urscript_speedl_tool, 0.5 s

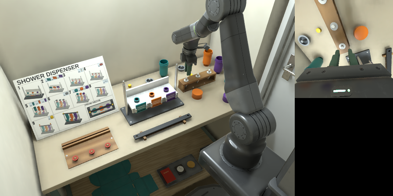R 196 783 1075, 0 100 -1, 19 -1 -98, 26. Base. Camera 907, -2 67 74, 100 3 0

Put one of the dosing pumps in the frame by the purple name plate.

speedl(in_tool([0.001, -0.010, 0.029, 0.00, 0.00, 0.01]), a=5)
rq_move(195)
set_base([0.000, 0.000, 0.000])
